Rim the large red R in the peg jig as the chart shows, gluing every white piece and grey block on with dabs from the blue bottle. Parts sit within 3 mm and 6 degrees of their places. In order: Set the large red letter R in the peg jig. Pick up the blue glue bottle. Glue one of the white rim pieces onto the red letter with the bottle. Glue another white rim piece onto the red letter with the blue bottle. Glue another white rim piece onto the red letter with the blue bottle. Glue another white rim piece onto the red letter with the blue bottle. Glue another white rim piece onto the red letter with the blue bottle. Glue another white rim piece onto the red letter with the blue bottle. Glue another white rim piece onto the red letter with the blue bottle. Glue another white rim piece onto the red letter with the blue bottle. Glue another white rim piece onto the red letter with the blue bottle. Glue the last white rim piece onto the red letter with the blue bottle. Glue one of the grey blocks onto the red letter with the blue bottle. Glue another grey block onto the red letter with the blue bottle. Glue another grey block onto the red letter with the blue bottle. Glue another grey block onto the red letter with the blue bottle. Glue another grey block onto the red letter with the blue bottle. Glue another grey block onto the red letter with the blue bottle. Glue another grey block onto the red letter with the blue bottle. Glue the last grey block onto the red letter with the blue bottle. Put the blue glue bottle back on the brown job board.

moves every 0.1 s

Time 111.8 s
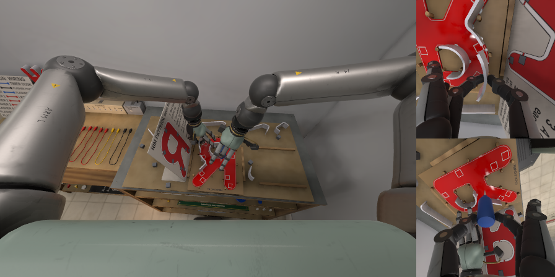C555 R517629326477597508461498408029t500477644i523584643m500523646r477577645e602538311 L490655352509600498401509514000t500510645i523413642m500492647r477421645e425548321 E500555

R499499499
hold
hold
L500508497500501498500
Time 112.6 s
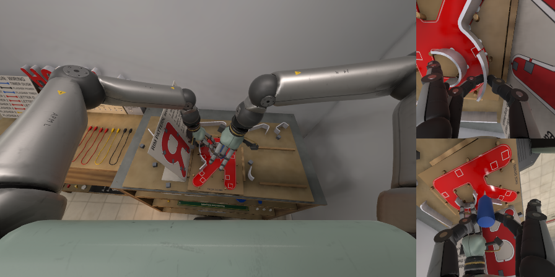C555 R517629326477597508461498408029t500477644i523584643m500523646r477577645e602538311 L490663351512599498402513516000t500510645i523413642m500492647r477421645e424553321 E500555

L501513498501500500500
L500511498
L500508499
L500504499
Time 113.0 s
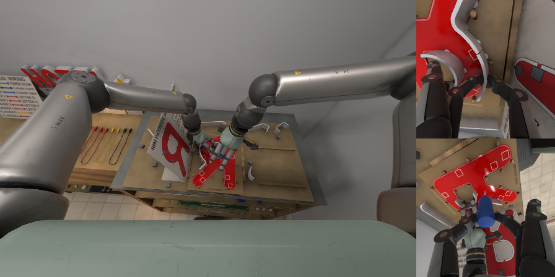C555 R517629326477597508461498408029t500477644i523584643m500523646r477577645e602538311 L490667351512599499402512516000t500510645i523413642m500492647r477421645e425556321 E500555

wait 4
L499500499t500497499i500499499m500506498
L499501499t500501500i500499500m500501500
Lm500499500
Lt500501500i500499499
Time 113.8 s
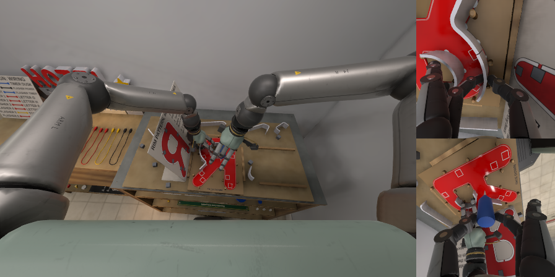C555 R517629327477597508461498408029t500477644i523584643m500523646r477577645e602538311 L490667351512599499402513516003t500512645i523414642m500491647r477421645e425556321 E500555

Lt500501500m500499500
Lt500502500m500499500r500498499
L500498499t500505500m500495500r500497499
L500496498t500507500i500491494m500492499r500487493
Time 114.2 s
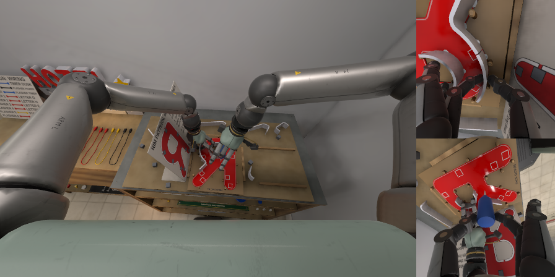C555 R517629326477597508461498408029t500477644i523584643m500523646r477577645e602538311 L490668351512599499402512516007t500513645i523414642m500489647r477420644e425557321 E500555

L500489499t500505500i500488491m500494499r500486492
L499482499i500489492r500487492
L500473499i500491493r500490493e498482501
L500467499i500494495r500493494
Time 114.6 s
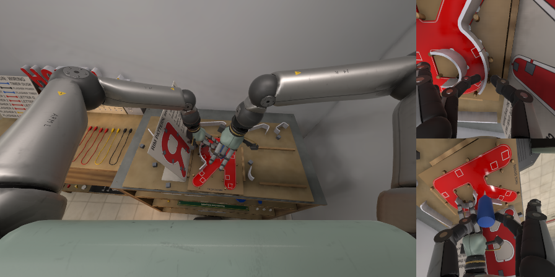C555 R517629326477597508461498408029t500477644i523584643m500523646r477577645e602538311 L490661351513599499402513516017t500518645i523401633m500484646r477404635e424552321 E500555

L500471499
L500479498r500496497
L499488499i500497497r500494495
hold
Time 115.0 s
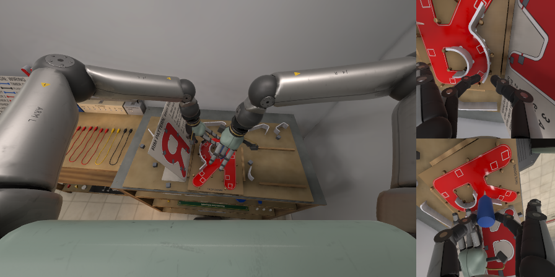C555 R517630327477597508461498408029t500477644i523584643m500523646r477577645e602538311 L490652351512599499402512516017t500518645i523400632m500483646r477402633e422547321 E500555

hold
hold
B500500499
B500500489
